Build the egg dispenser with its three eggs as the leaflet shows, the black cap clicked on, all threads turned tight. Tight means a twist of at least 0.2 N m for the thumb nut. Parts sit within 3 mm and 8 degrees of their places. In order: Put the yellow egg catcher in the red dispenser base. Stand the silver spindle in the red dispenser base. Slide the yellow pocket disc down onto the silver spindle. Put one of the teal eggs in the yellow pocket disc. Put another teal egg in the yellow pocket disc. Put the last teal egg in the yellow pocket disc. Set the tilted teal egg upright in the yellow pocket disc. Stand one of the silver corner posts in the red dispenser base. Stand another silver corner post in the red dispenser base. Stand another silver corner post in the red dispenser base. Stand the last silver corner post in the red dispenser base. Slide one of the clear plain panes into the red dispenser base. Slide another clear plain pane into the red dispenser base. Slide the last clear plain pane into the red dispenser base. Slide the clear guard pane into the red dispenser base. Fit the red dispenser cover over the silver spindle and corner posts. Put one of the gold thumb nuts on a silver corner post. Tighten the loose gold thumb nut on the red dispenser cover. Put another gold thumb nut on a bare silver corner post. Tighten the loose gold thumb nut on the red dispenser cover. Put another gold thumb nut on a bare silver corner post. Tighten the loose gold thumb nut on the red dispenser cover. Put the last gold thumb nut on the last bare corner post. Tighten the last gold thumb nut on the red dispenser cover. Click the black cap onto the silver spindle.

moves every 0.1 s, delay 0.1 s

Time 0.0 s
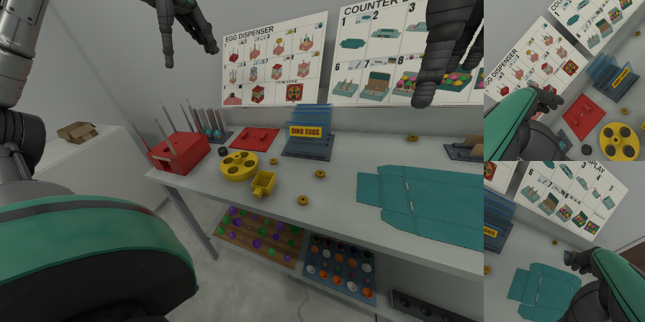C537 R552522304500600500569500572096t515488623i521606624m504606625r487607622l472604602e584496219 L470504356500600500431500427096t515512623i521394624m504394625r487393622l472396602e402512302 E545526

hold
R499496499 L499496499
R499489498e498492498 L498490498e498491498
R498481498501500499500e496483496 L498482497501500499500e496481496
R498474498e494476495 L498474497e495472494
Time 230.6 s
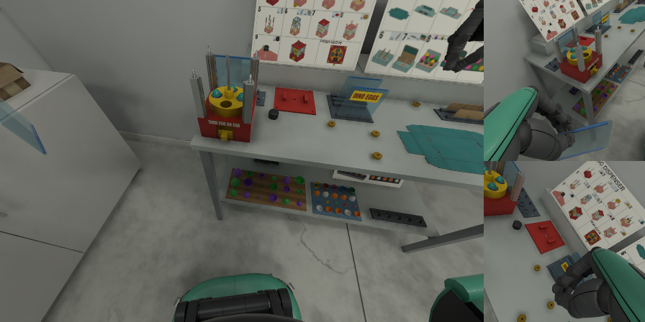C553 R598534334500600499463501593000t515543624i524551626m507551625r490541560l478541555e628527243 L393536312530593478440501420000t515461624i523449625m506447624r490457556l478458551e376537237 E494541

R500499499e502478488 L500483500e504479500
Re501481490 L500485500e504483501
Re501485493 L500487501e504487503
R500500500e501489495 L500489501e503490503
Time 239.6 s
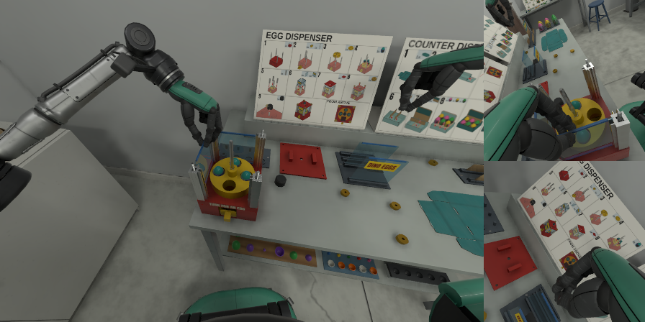C548 R597552342500600499462501593000t515543624i524551626m507551625r490541560l478541555e628530243 L477570328503597474400504503000t516461624i523449625m506447625r490457556l478458551e407548279 E494541

L500507500t501495499i500503499m500502499
Lt500501500i500499500m500499500
L500501500i500498500m500499500
Lt500501500i500498500m500498500
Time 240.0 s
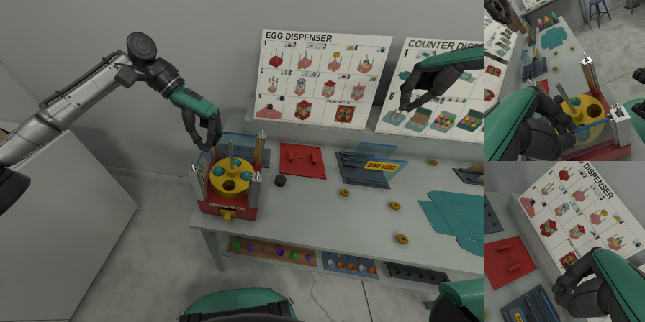C548 R597552342500600499463501593000t515543624i524551626m507551625r490541560l478541555e628530243 L476572328503597476400504503001t515463625i523448626m506446625r490457556l478458551e406550278 E494541

Lt500502500i500498500m500497500
Lt500505500i499493500m500494500r500501501l500501501
Lt500508499i500489500m500492500r500500503l500500503
Lt500506500r500501504l500501504
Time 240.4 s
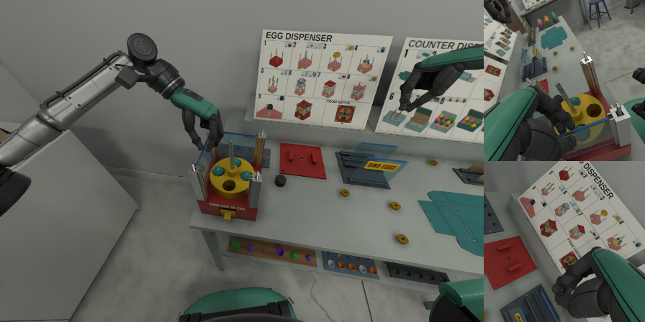C548 R597552342500600499463501593000t515543624i524551626m507551625r490541560l478541555e628530243 L477573328503597476400504503009t515467624i523444625m506442625r490458557l478459552e406550277 E494541

Lt500502500r500503504l501503504
Lr500502506l501502505
Lm500499501
hold
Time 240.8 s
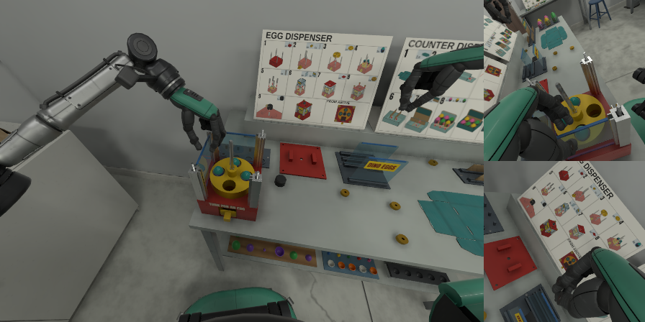C548 R597552342500600499463501593000t515543624i524551626m507551625r490541560l478541555e628530243 L477573328503597476400504503019t515470624i523436625m506437625r490460563l479461557e406550278 E494541

Lr500500502l500500502
hold
R500501500500501500500 L500498500
R503508503500504500500t500499500i500501500m500502500r500500502l501500501 L500490500
R507517506500508500500t500493500i500507500m500507500l500500502 L498482499500499500500
R512528509500513500500t500489501i501511501m500511501l500500503 L487478498501495501500
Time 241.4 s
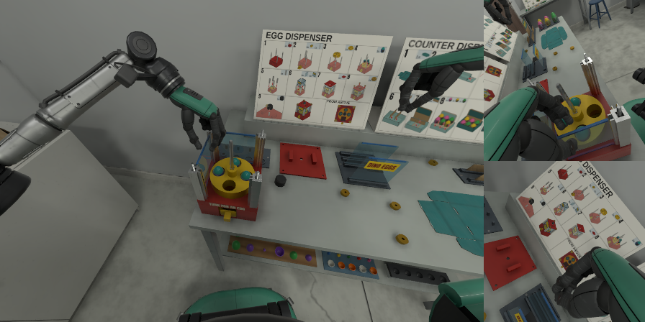C548 R598553342500600499465501594000t515542624i524551626m507552625r490541561l478540555e628530243 L477571328503597476400504503019t515470624i523436625m506436626r490460566l478461560e406549278 E494541

R515536512500518500500t500490501i500510500r500500502l500500502 L474477496501489501500e476488486
R517542514500521500500l500500502 L460482495502483502500
R518544515500522499500r500500502 L451489493502479503500
R517543515500521499500r500500502 L447493493502478503500
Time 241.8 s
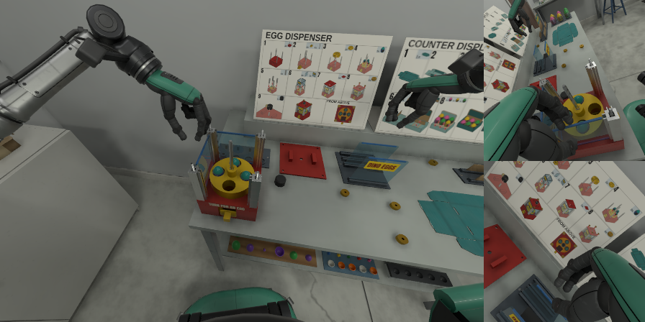C548 R603568347499600498488502599015t515532625i524562626m507562626r490541563l478540558e628531243 L467563326504598478401502488019t515470624i523436625m506436626r490460566l478461560e397545272 E494541

R515538513501518499500i500501500l501499501 L447492493502478503500
R510529508501512500500r500499501 L448492493503477503500
R505520504501506500500r500499501 L448493493503477503500
R502510501 L448492492502478503500e477485456
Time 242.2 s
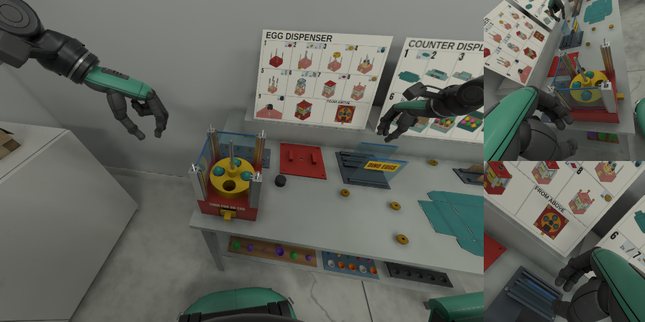C548 R609583352500600498511502599016t515531625i524563626m507563626r490541565l478540559e628532246 L447560323506598483408499460019t515470624i523436625m506436626r490460566l478461560e383543254 E494541

R501503500500501499500 L448492493502478503500
L448492493503478503500
R500500500 L448493493503478503500
L448492493502477504500
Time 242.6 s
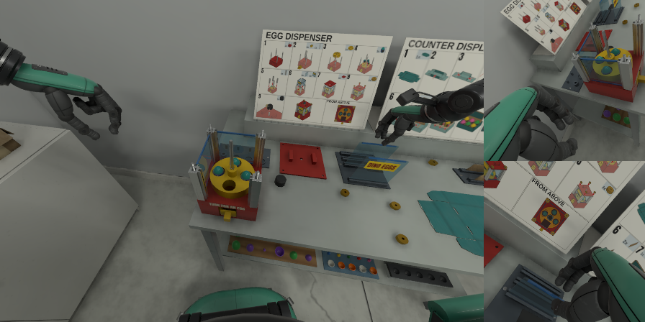C548 R610587353500600499515501599017t515531625i524563626m507563626r490540566l479539559e627532246 L423556320507599490430498429019t515470624i523436625m506436626r490460566l478461560e374537235 E494541

L448493493502477504500
L449493493503478503500
L449492493503478503500
L453493493502479503500
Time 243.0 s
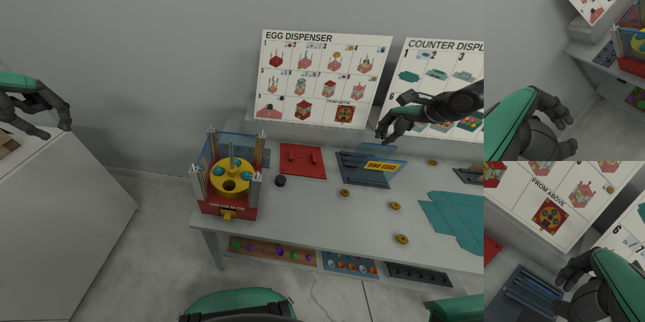C548 R610587353500600499515501599017t515531625i524563626m507563626r490540566l479539559e627532246 L400553317505600496457499410019t515470624i523436625m506436626r490460566l478461560e372530220 E494541

L459494494502482503500
L470496496502487503500
L480497497501491502500
L490498499
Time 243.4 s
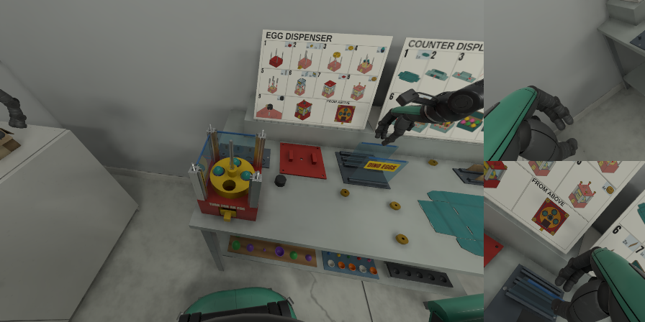C548 R610587353500600499515501599017t515531625i524563626m507563626r490540566l479539559e627532246 L383551314502600500483500402019t515470624i523436625m506436626r490460566l478461560e373526211 E494541

hold
L500500500
hold
hold
hold
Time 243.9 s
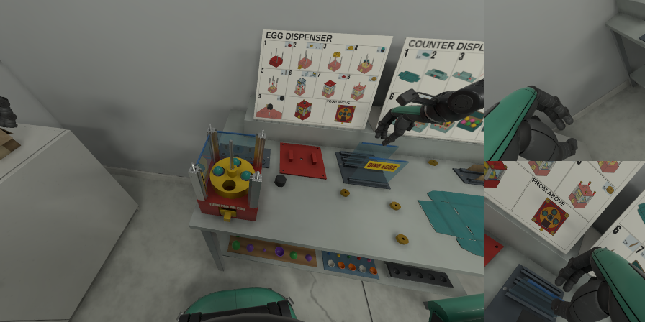C548 R610587353500600499515501599017t515531625i524563626m507563626r490540566l479539559e627532246 L381551314501600500486501401019t515470624i523436625m506436626r490460566l478461560e373526210 E494541

R500507500
R500514500499499501500
R500516500
R501513500
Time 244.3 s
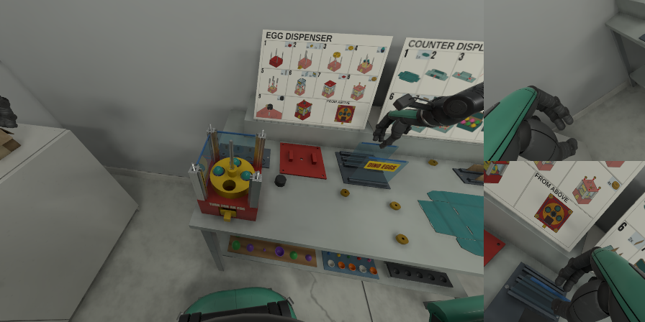C548 R610591352499600498514502599017t515531625i524563626m507563626r490540566l479539559e627532247 L381551314501600500486500401019t515470624i523436625m506436626r490460566l478461560e373526210 E494541

R501508499
R500503499
hold
R500500500500499500500t500504500i500496500m500497500
Rt500507500i500494500m500494500
